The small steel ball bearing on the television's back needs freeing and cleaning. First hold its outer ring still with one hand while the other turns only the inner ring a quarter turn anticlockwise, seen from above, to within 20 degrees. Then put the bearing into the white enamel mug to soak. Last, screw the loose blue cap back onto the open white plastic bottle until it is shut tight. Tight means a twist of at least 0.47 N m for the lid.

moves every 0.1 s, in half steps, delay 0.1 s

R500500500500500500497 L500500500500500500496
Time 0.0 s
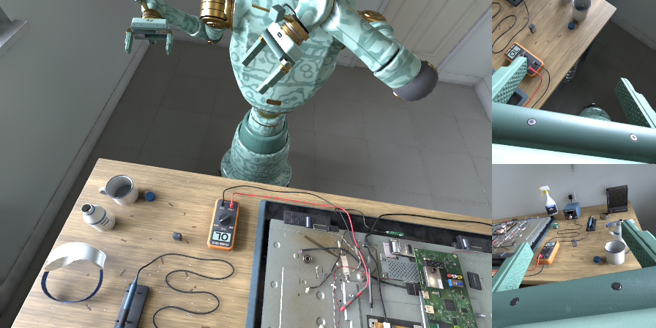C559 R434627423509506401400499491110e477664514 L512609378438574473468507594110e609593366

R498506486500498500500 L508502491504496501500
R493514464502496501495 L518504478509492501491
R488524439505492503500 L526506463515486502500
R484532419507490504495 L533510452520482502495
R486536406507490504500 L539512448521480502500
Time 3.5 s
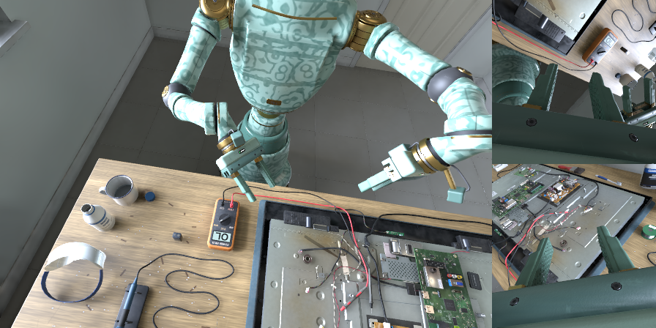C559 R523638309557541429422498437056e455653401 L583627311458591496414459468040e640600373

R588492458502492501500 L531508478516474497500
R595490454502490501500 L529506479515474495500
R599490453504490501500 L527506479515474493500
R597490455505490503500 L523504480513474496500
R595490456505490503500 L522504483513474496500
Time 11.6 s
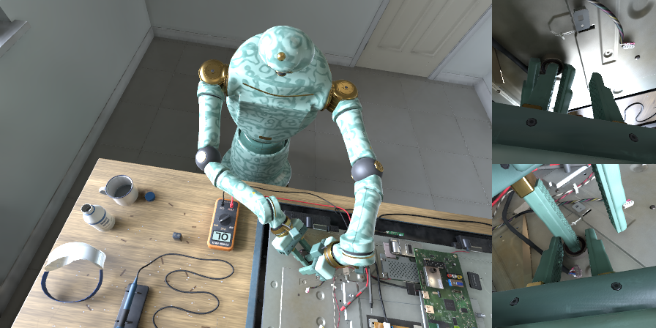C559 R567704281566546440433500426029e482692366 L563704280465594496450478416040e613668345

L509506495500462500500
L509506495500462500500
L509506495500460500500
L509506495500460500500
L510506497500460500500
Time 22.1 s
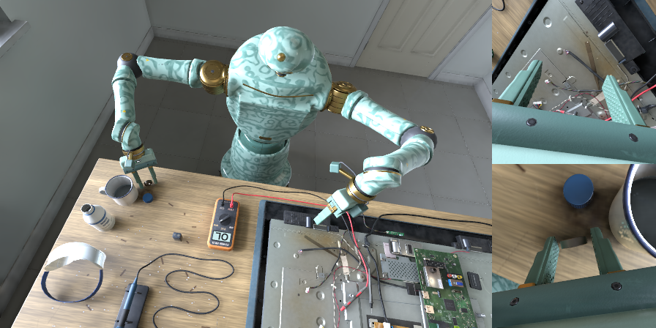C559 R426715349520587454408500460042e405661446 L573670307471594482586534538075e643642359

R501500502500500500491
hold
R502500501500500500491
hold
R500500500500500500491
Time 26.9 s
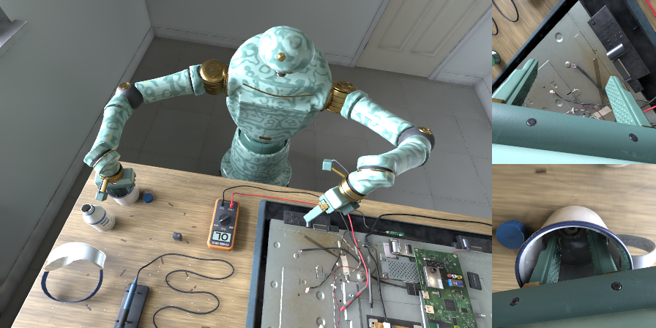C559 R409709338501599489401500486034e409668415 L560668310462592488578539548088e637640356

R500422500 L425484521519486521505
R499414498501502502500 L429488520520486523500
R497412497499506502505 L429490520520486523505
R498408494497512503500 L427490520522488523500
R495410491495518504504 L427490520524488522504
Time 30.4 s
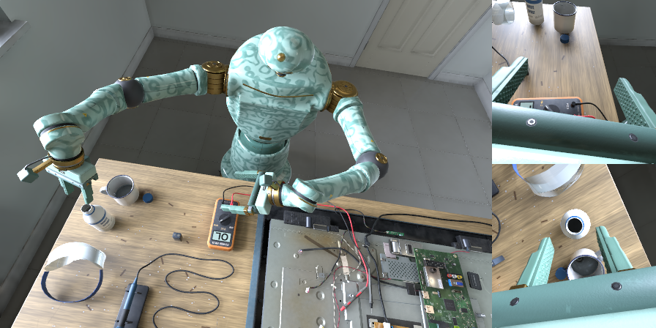C559 R399665316486594469409500542054e420646396 L502666325414545525531508595107e611658345

hold
hold
hold
hold
hold
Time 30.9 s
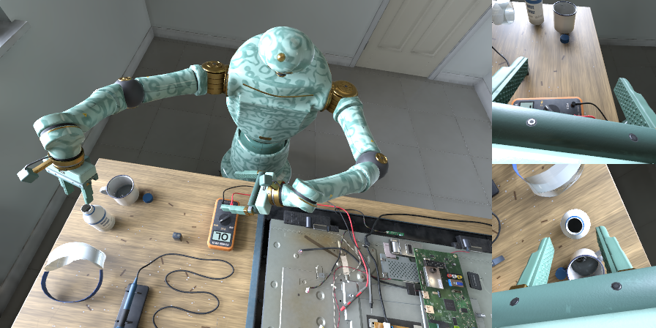C559 R399665316486594469409500542054e420646396 L502666325414545525531508595107e611658345

hold
hold
hold
hold
hold
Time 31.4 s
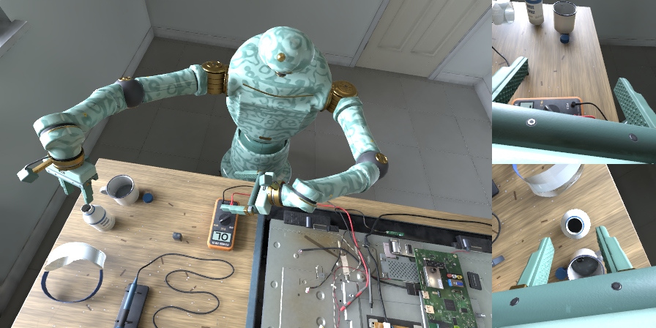C559 R399665316486594469409500542054e420646396 L502666325414545525531508595107e611658345

hold
hold
hold
hold
R499516496500500500497 L487502504510498505500
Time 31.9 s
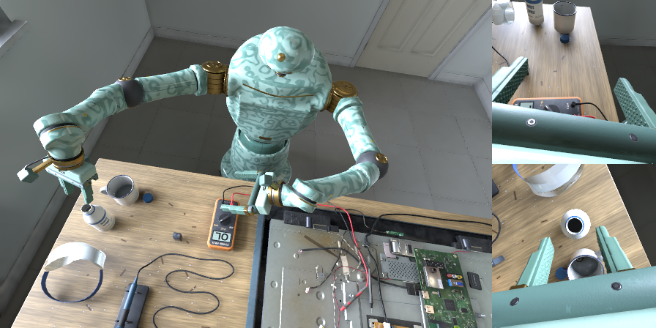C559 R399665316486594469409500542054e420646396 L502666325414545525531508595107e611658345

R498536492 L475508506520498511500
R497550490500500500497 L478508505517498509500
R498550492499500498496
R501542496
R501538498
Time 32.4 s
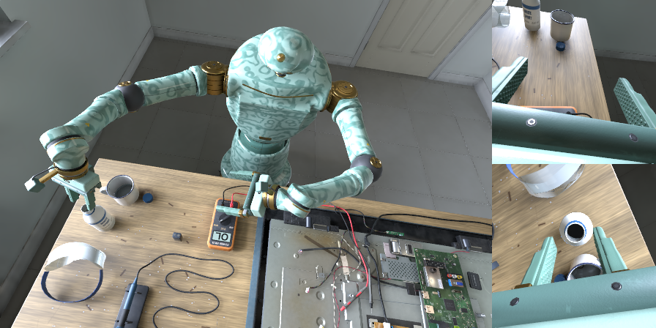C559 R398675314486594469409501542047e418653396 L498667326411537528530500595107e609662345

R499532498
R500526500
R501514504
hold
hold
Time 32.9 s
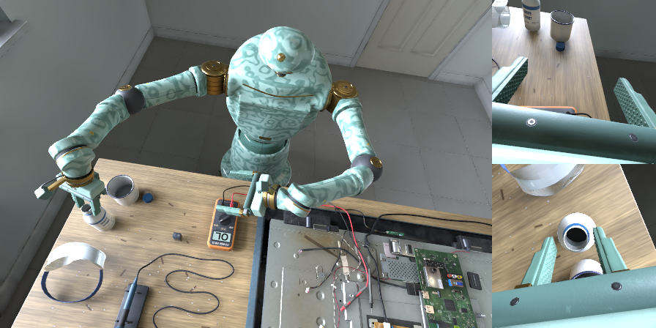C559 R398682314486594469409500542047e417656397 L498667326411537528530500595107e609662345

R502498499500500500495
hold
R501498502500500500495
R501498502500500500495
R501498502500500500495
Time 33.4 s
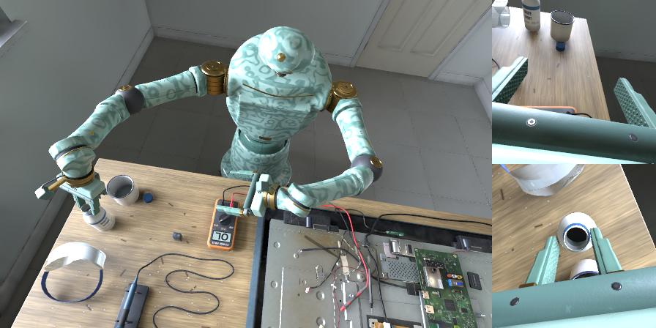C559 R398682313486594469409501542037e417656397 L498667326411537528530500595107e609662345

R501498502500500500495
R501498502498500501495
R500498500498500501495
R500498500500500500495
R501498502500500500495
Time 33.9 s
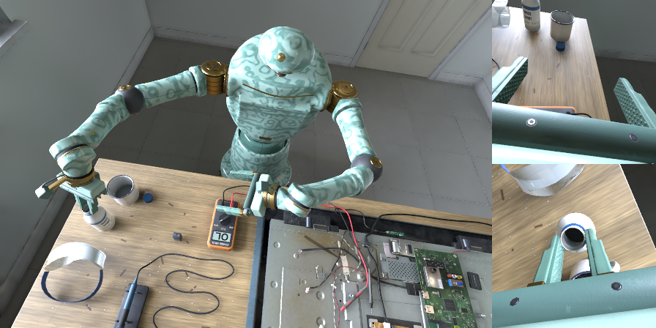C559 R398682313486594468409501542028e417656397 L498667326411537528530500595107e609662345

hold
hold
hold
hold
R502482501
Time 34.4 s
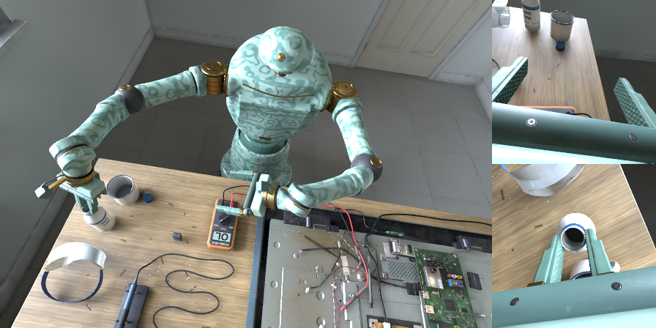C559 R398682313486594468409501542028e417656397 L498667326411537528530500595107e609662345

R504462501
R511440501 L501498502
R518432505501500502500
R528436508
R535448510
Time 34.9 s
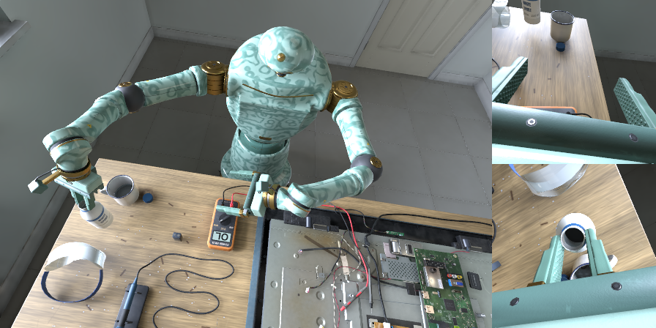C559 R401670314486594469409500542028e419649396 L498667326411537528530500595107e609662345

R543458510
R550464512
R559468513
R561474515e500484506
R561480515e500488506
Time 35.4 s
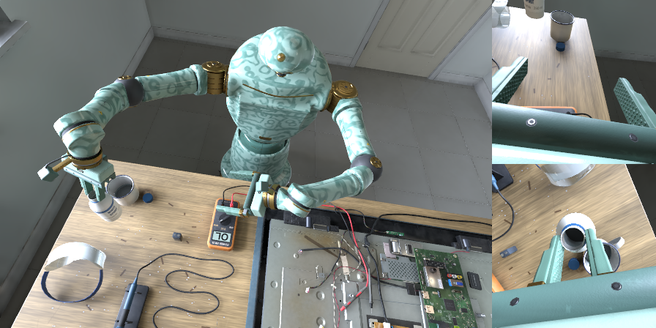C559 R414661317485594469409500542028e420644397 L498667326411537528530500595107e609662345

R561484515e501488504
R563486514
R565486515499500498500
R568490517
R568492517e504486499
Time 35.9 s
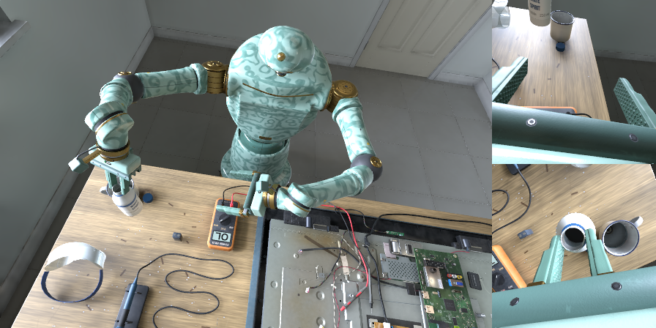C559 R430657321486594469409500542028e420642397 L498667326411537528530500595107e609662345

R568494517e507486496
R568494517e510490493
R568494517
R572494516
R570496516e517482488
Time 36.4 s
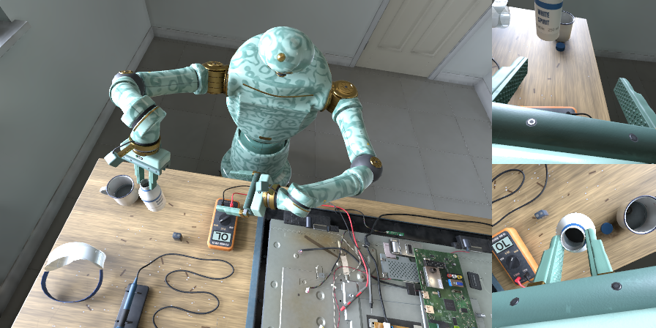C559 R446656324486594469409500542028e422639395 L498667326411537528530500595107e609662345

R568496517e517480488
R570496518
R575498519
R579498520
R579498518
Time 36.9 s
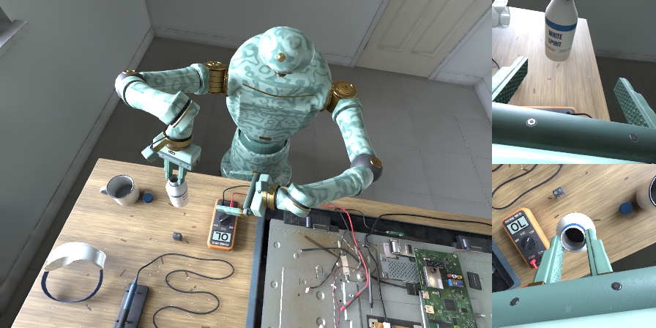C559 R467656329486594469409500542028e429635390 L498667326411537528530500595107e609662345

R565496515
R548498513e520484490
R525498507
hold
hold
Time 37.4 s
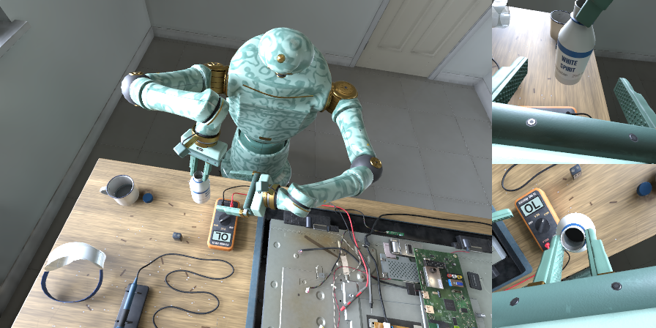C559 R480656331486594469409500542028e434632386 L498667326411537528530500595107e609662344

hold
L480512508500500500493
L459524515
L441534520500500500491
L438534521500500500500
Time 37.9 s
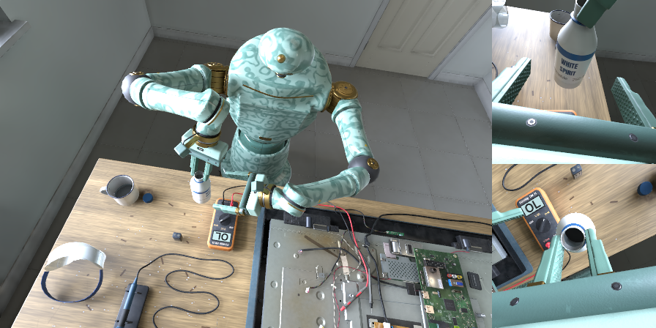C559 R480656331486594469409500542028e434632386 L492671327411537528530500595091e603664344

L439532521500500500491
L445526519e454504506
L455520516500500500491
L463516516
L478510509
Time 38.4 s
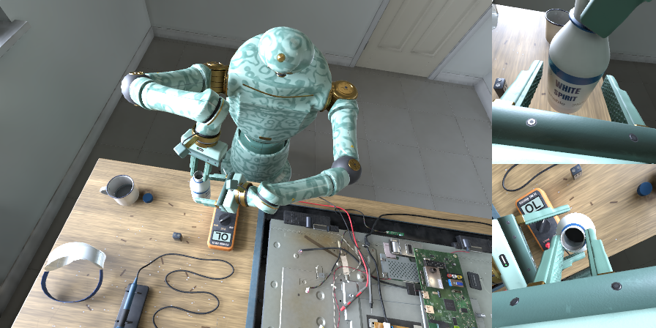C559 R480656331486594469409500542028e434632386 L478678332412538528530500595073e592666345

hold
hold
L501496502498500501491
L501498502
L501498502500500500491
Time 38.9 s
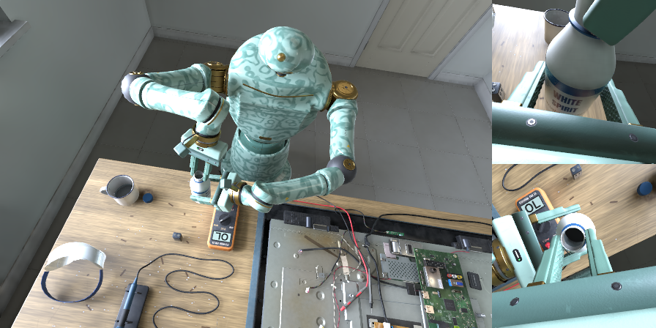C559 R480656331486594469409500542028e433632386 L476679333412538528530500595064e591667346

hold
R501496502498500501500 L501498502500500500491
hold
R501498502
hold
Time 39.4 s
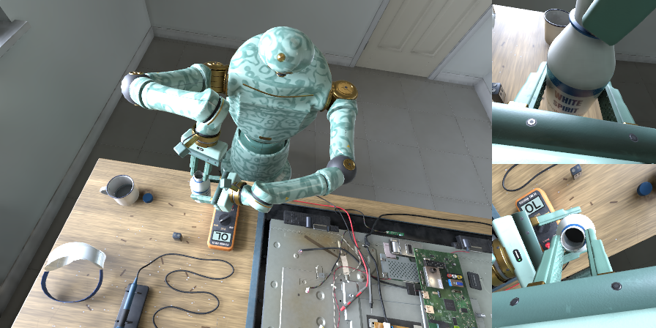C559 R480656331486594469409500542028e433632387 L476679333412538528530500595057e591667346

L501498502500500500491
L501498502
hold
R501498502500500500519
hold
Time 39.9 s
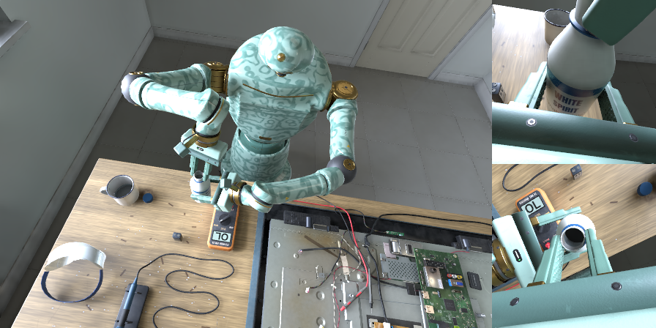C559 R480656331486594469409500542028e433632387 L476679333412538528530500595056e591667346

hold
hold
R501496502
R494476502500498500500
R486458502502494501500
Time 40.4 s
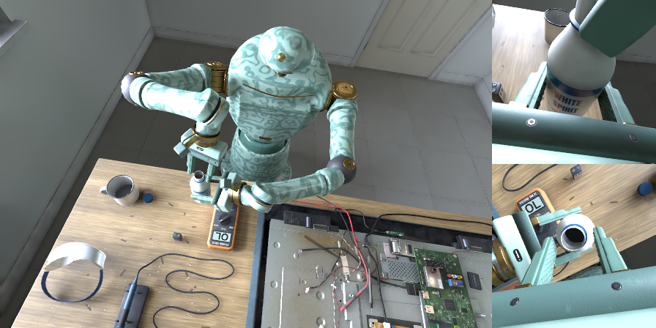C559 R480656331486594469409500542047e434631387 L476679333412538528530500595056e591667346

R466460504506482505500
R447478506510472505503
R435492507512468505500
R437498507512466507500
R439502506512466507500
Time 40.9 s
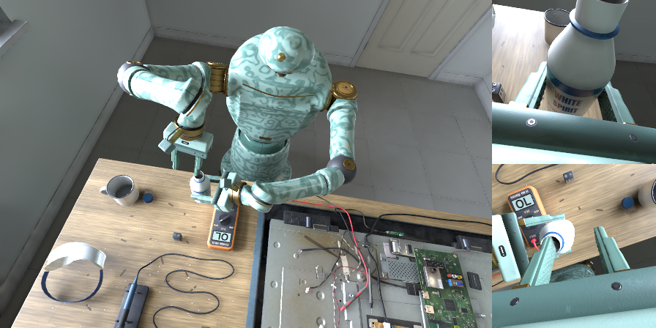C559 R468649332489596473403494522050e429628394 L476679333412538528530500595056e591667346

R442506507512466505500
R440510508512466505500
R442514507512466505503
R446520508509466503500
R448524508509466503504
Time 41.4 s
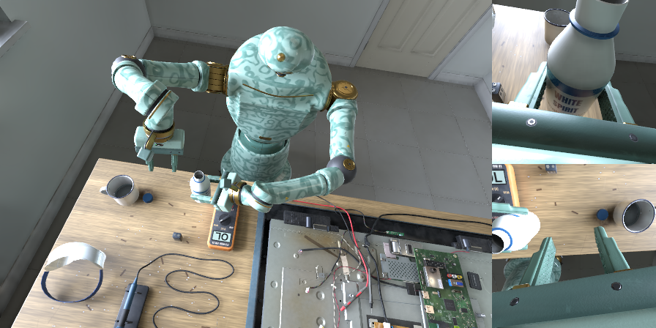C559 R454652333491598480401489493050e424629400 L476679333412538528530500595056e591667346

R448530508511466503500
R452534506511466503505
R456542507511466501500
R461546508509466501500
R464548507509466501500
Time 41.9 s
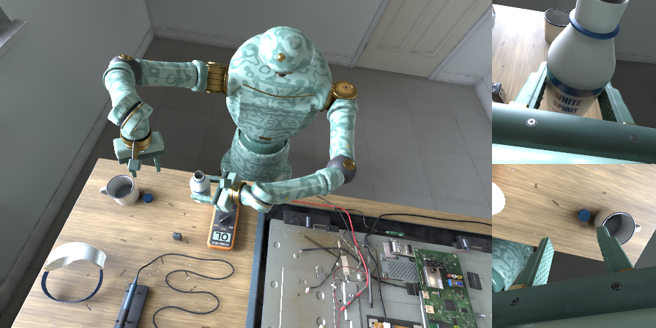C559 R441660335495599486408490461055e419633404 L476679333412538528530500595056e591667346

R467554508509466501500
R473560506508468500500
R475566508508468500500
R479568506508468498500
R483570505508468498500
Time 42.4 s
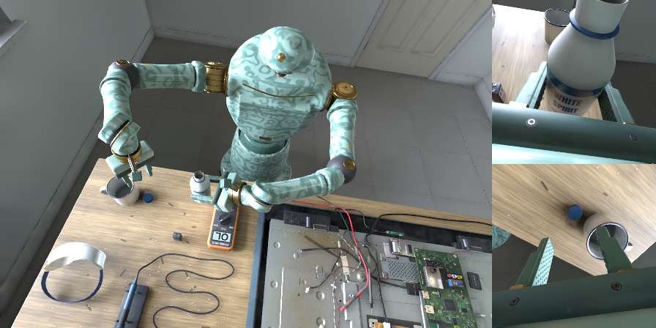C559 R432678336497600493427493432055e415642407 L476679333412538528530500595056e591667346

R489578505508468498500
R492584507508468498500
R495574506506474498500
R497554505504480499500
R499528502
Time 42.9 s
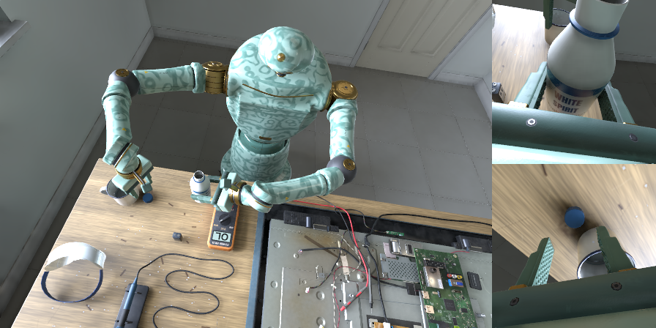C559 R429698336500600499447499415055e413649407 L476679333412538528530500595056e591666346

R499508502499496498500
R501498502
R501498502500500500500
R502502501500500500496
R500522500
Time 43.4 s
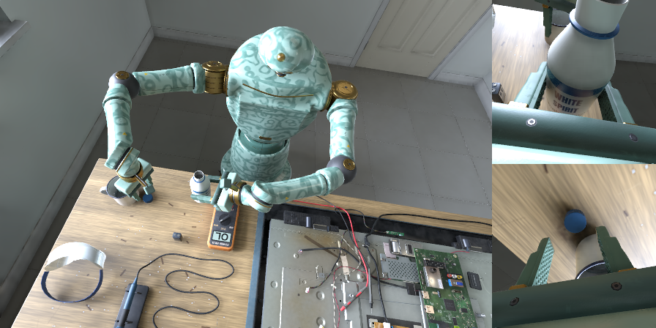C559 R429700337500600500450500413055e413650407 L476679333412538528530500595056e591667346

R498544501500500500495
R499554502
R501550502
R501542502500500500500
R501534502
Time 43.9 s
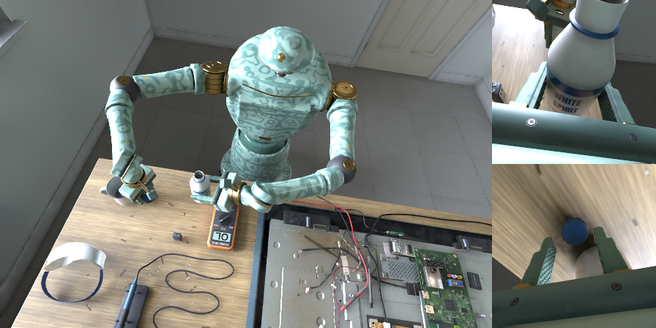C559 R428712336500600500450500413048e412655407 L476679333412538528530500595056e591666346

R501520502
hold
hold
R501498502500500500492
hold
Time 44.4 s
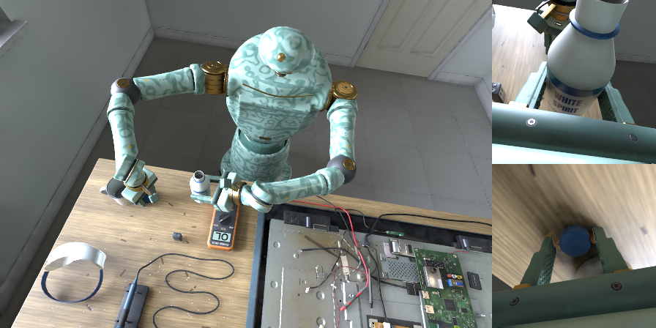C559 R428716336500600500450500413048e412656406 L476679333412538528530500595056e591667346

R501498502500500500492
hold
R501498502500500500492
hold
R500498500500500500492
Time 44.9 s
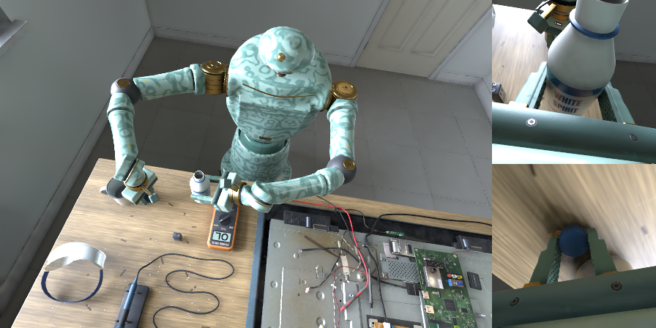C559 R428716336500600500450500413033e412656406 L476679333412538528530500595056e591667346

hold
hold
hold
hold
hold
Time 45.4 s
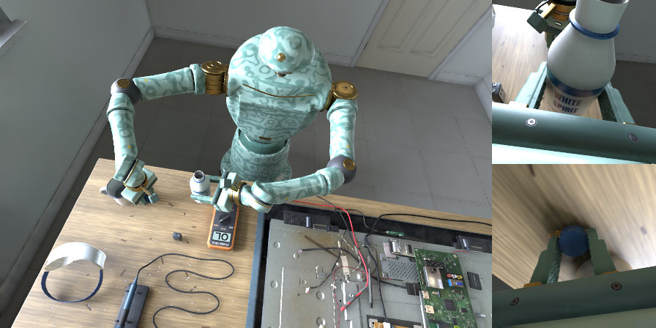C559 R428716336500600500450500413033e412656406 L476679333412538528530500595056e591667346

R502498501
hold
hold
R501498502
hold
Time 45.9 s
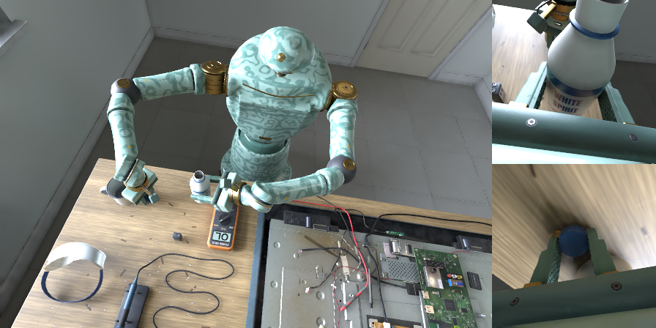C559 R428716336500600500450500413033e412656406 L476679333412538528530500595056e591667346

R501494502
R501474502
R500448500501496502500
R504420499501486502500
R506402498500476500500
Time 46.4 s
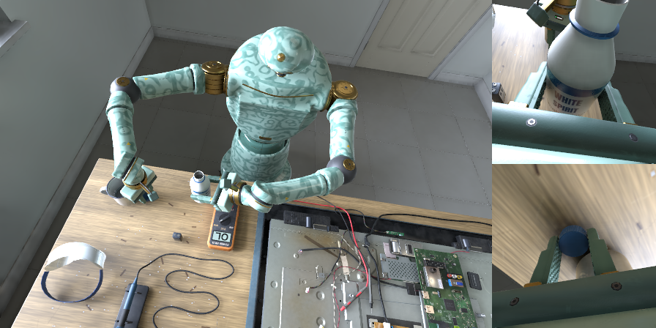C559 R428711336500600500451500413033e412654406 L476679333412538528530500595056e591667346

R508392498500470500500
R510392497502468499500
R514402498502470499500
R516414499500472500500
R520418498500470500500
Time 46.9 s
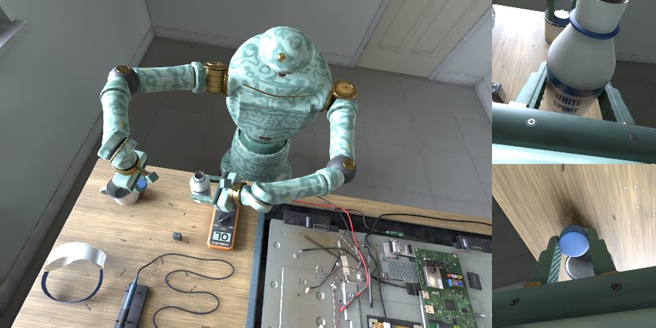C559 R431682336500600500478500402033e417640405 L476679333412538528530500595056e591667346

R526422496502470501500
R530426495502468501500
R532432496500468500500
R537438497499466498500
R543442497500466500500
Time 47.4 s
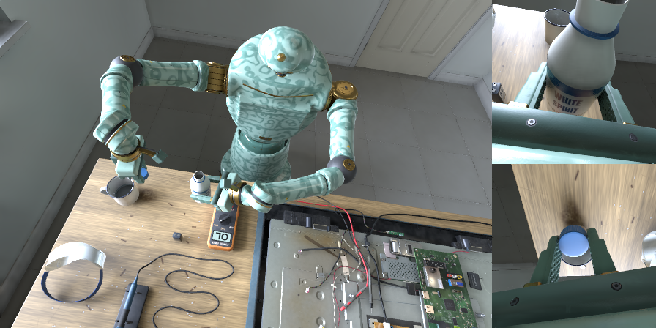C559 R439663335500600500507500400033e424628401 L476679333412538528530500595056e591667346

R549448495500464500500
R551454495500464500500
R551462495502466499500
R553468494502464499500
R555474496499464498500
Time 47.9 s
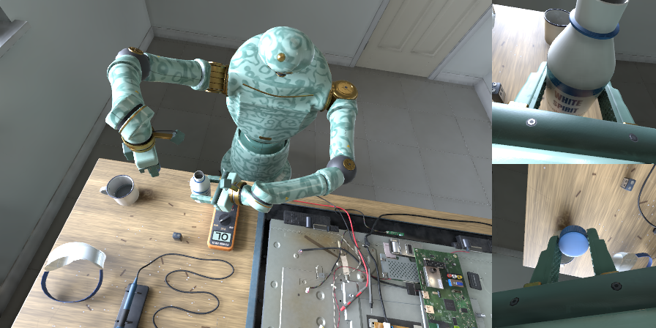C559 R452651334500600501539501408033e433620397 L476679333412538528530500595056e591667346

R557478495499464498500
R557484495499464498500
R557488495500464500500
R553494496500462500500
R549498497500464500500
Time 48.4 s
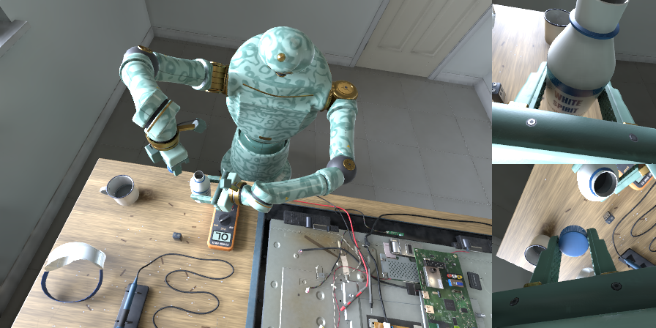C559 R467646332499600500568501426033e440616393 L476679333412538528530500595056e591667346

R547502496501464498500
R543504497501462498500
R535508498499462498500
R527512500500464500500
R521512500500466500500
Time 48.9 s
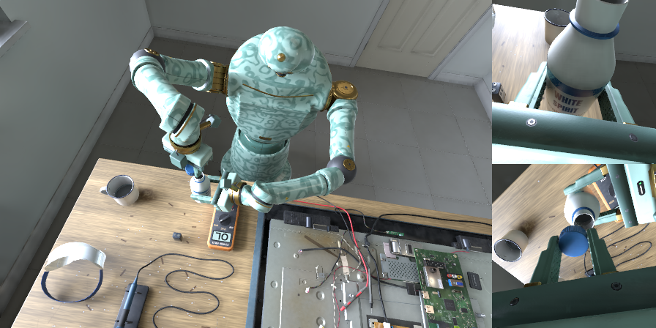C559 R477648331500600500587500451033e443616390 L476679333412538528530500595056e591667346

R516512499499470498500e505498496
R509506501499482498500e502496501
R503500503
hold
hold
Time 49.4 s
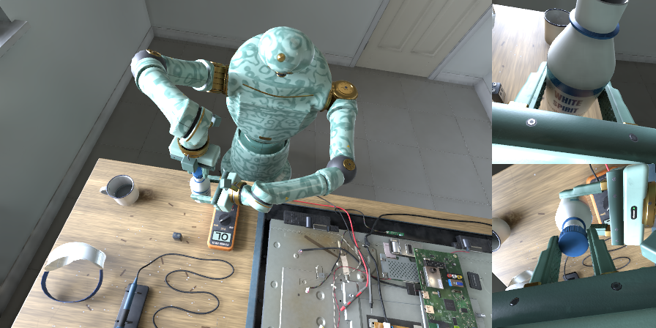C559 R480650331500600500595500470033e444616389 L476679333412538528530500595056e591667345

R501504502
R501510502
R501512502500506500500
R501510502500516500500
R501508502500526500500
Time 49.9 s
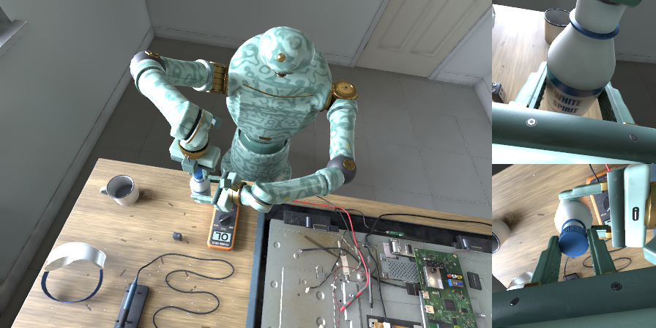C559 R480652331500600500594500466033e443617389 L476679333412538528530500595056e591667345

R501510502498534501500
R501510502498538501500
R501510502500538500500
R501508502500538500500
R501506502500534500500
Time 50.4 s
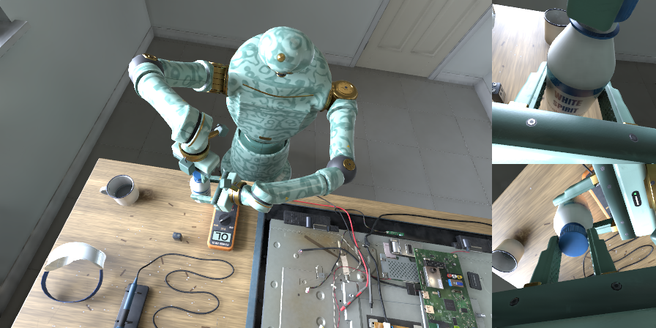C559 R480655331500600500579500438033e442619388 L476679332412538528530500595056e591667345

R501502502500522500500
R501502502
hold
hold
R501502502500522500500
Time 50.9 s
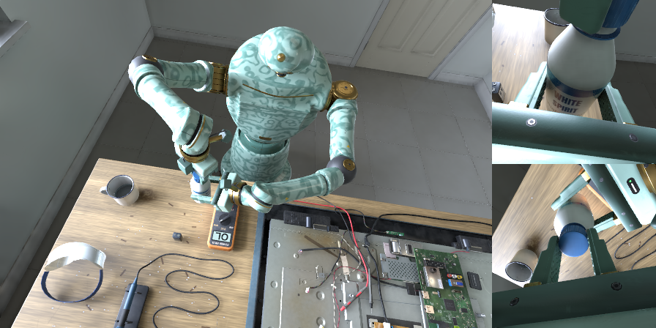C559 R480656331500600500570501428033e442619388 L476679332412538528530500595056e591667345

R502502501498546501500
R502502501498568501500
R502502501498586501500
R500502500498596501500
R500502500498596501500
